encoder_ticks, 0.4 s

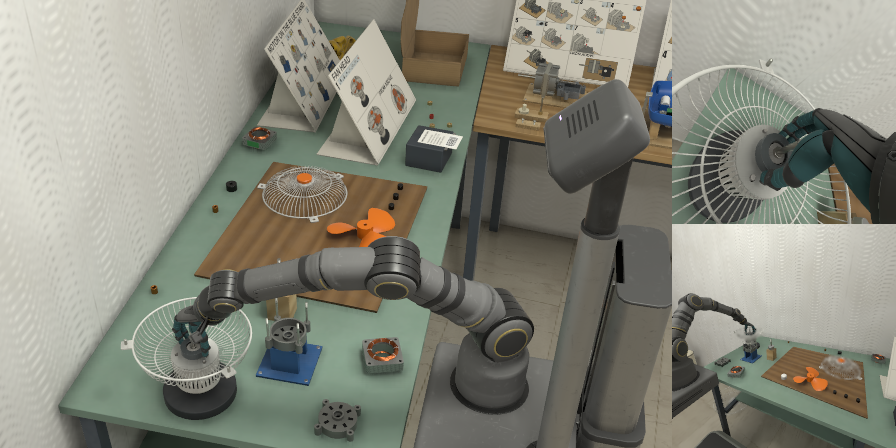R joints -31 44 -29 76 -5 34 44, 637 70 133, 0 0 -100, 90 -44 -1, 47, tips 12 8 104, 19 68 106, 3 67 106. Torso joints 534. Base. Camera 58 1155 1297, 21 -78 -59, -97 -25 -1
1691,2548,1713,2917,1994,2439,2545,47,12,8,104,19,68,106,3,67,106,534,0,0,2048

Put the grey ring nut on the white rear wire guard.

2130,2455,2206,3048,2086,2212,1877,57,12,3,104,19,73,106,3,72,106,534,0,0,2048
